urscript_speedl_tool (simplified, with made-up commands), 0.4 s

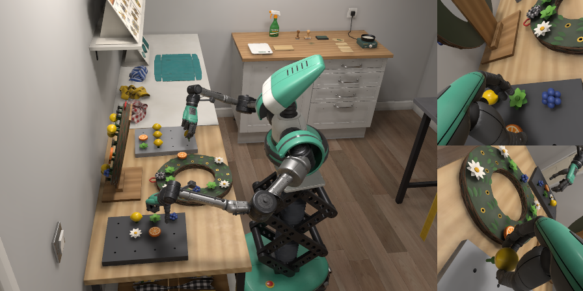R -127 1157 1839, -29 96 -4, 15 0 -99, 32, tips 15 21 125, 24 67 126, 7 69 126, -10 42 56, -22 41 51. L -202 1175 1255, -3 100 -1, 62 1 -78, 62, tips 15 -9 125, 24 -86 125, 7 -86 125, -10 -40 66, -21 -39 59. Base. Camera 1271, 1 56 83, 100 -2 0

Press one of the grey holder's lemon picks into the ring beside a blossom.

right: speedl(in_tool([0.084, 0.198, -0.032, -0.15, 0.01, -0.48]), a=5)
right: rq_move(211)
right: set_thumb([0.000, 0.000, 0.000])
right: set_index([0.000, 0.000, 0.000])
right: set_middle([-0.002, -0.001, -0.002])
right: set_ring([0.000, 0.000, 0.000])
right: set_little([0.000, 0.000, 0.000])
left: speedl(in_tool([-0.088, 0.032, 0.006, -0.01, 0.04, -0.16]), a=5)
left: rq_move(90)
left: set_thumb([0.000, 0.000, 0.000])
left: set_index([0.000, 0.000, 0.000])
left: set_middle([0.000, 0.000, 0.000])
left: set_ring([0.000, 0.000, 0.000])
left: set_little([0.000, 0.000, 0.000])
set_base([0.000, 0.000, 0.000])
